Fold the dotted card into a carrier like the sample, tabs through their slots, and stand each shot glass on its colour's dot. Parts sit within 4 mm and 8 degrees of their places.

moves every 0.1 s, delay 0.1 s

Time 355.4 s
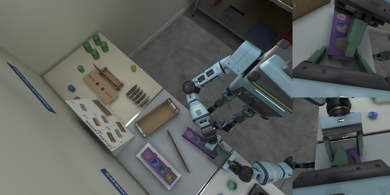C572 R624797250550563441431488429000e579771357 L619807253443560556570501571092e726770232

R500493500 L503495497
R498484500500501500500 L507488494
R494477501500502500500 L512480491
R484476505500504500540 L513473492
R470482510499507499540 L509468498
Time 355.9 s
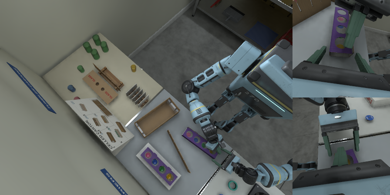C572 R622789251548564440429488430000e577769357 L622800250443560556570501571092e729768230

R459487515499510499540 L502469511500500500476
R453491517500512499540 L495474527500501499500
R450493518500513499532 L489479538
R449494518500513498500 L485482543500502500500
R449494518499513498500 L484484546
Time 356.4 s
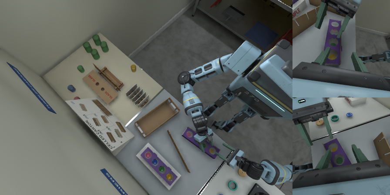C572 R598783259536562431416489446068e570765370 L621786262444561556571500571068e729765227

R449494518499513499500 L484484547
R449494519500513499500 L484484547501501500500
R449493519500513499500 L484484547501502500500
R449493518500513499500 L484484546500502500500
R449494518500513499500 L484484546
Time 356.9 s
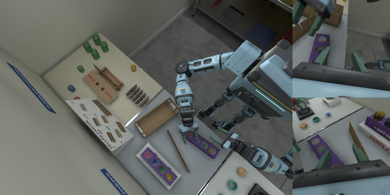C572 R571780269520561423406491468068e566759386 L612777287446560558573500568068e713768231

R449493519499513498500 L484484546500501500500
R449494519499513498500 L485485544500502500500
R449494519500513499500 L488487536
R449494519500513499500 L492491526
R449493519500513499500 L496495514
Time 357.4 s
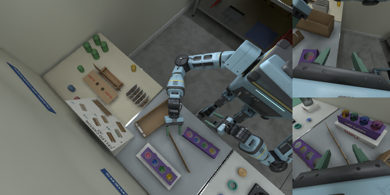C572 R543776279503560420401494492068e564753395 L604770309447561559575500567068e694769239

R449493519500513499500 L498498506
R449493519500513499500
R450494520500513499500
R449493520499513499500
R449493520499513499500
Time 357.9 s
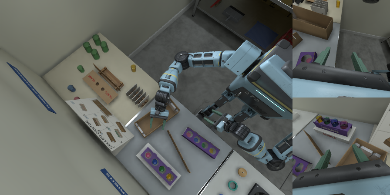C572 R515772289485560421401496516068e562749398 L604769311447560559575500567068e691769241

R449494520500513499500
R449494520500513499500
R450494519500513499500
R452494519500513499500
R460495516500511499500
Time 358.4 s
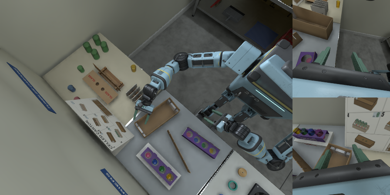C572 R485768300467560427409500541068e559744393 L604769311447560559575500567068e691769241

R472496512500507499500
R484498507500504500500
R493499503
hold
hold
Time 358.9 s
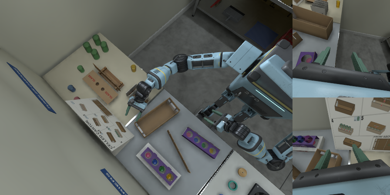C572 R477767304462560429412500547068e558743390 L604769311447560559575500567068e691769241

hold
hold
hold
R501500501
hold
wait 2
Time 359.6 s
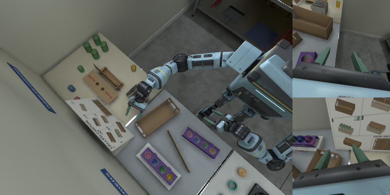C572 R477767304462560430412500547068e558743391 L604769311447560559575500567068e691769241

hold
B500498500
B500496501
B499494501
B499492502
L500500500 B499490502
B499488502
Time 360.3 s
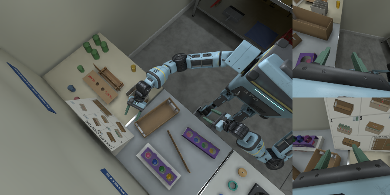C572 R476767305462560429412500547068e556743392 L602769313447560559574500567068e690769243

R500501500 B499486502
B499484503
B498483504
B498481504
B498479504
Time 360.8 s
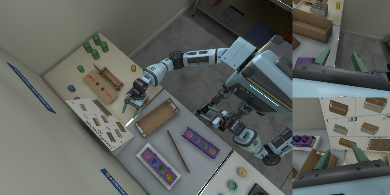C572 R471768309463560429411500546068e551743397 L597769318446560559574500568068e686769249

B498477504
B498475504
B498474505
B498473505
B498471506
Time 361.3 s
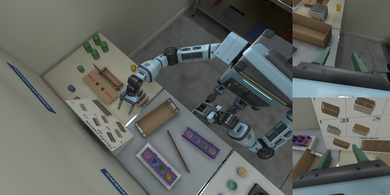C572 R463767315464560428411500545068e541743404 L589769326445560558573500569068e679769258

B497469506
B497468506
B497467506
B497466506
B497465507
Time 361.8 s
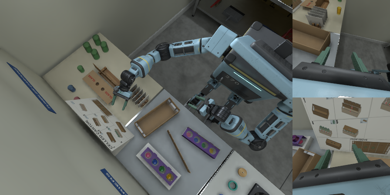C572 R452767323466560428409500543068e526743415 L577769337444560556571500571068e667769273

B497464507
B497463507
B497462507
B497461507
B497460507
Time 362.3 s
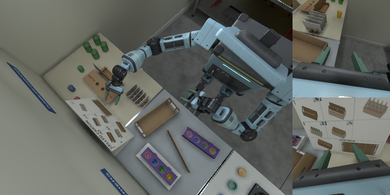C572 R440767331468560427409500540068e514743424 L566769348442560555569500572068e658769285

B496460508
B496460508
B497459508
B497459507
B497459508
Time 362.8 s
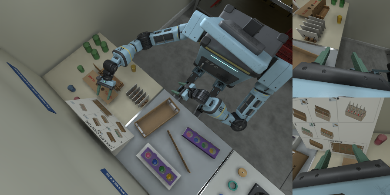C572 R426767340470560426407500538068e497743435 L551769361441560553567500574068e645769300

B496459508
B496459508
B497459507
B497459507
B497460508
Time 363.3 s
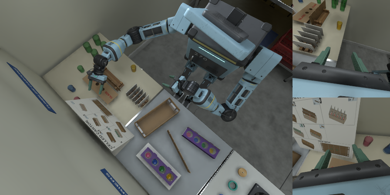C572 R411767349472560425406500535068e479743446 L535769373439560552565500576068e631769316

B496460508
B496461507
B497461507
B497462507
B497463507
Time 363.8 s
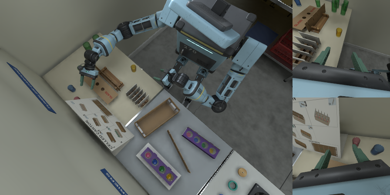C572 R397767358474560424405500532068e462743456 L520769385438560550563500578068e618769330

B497464507
B497465507
B497466506
B497467506
B497468506
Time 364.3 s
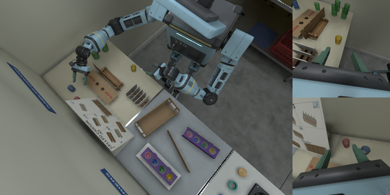C572 R383767364476560424405500530068e446743465 L506769395437560548561500579068e605769343

B498470506
B498471506
B498473505
B498474505
B498476504
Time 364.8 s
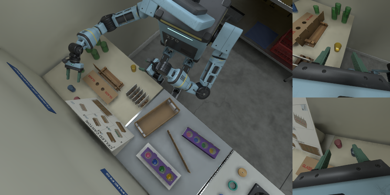C572 R372768370478560423404500528068e433743472 L494769403436560547559500581068e594769353

B498478504
B498479504
B498481504
B498483503
B499485503
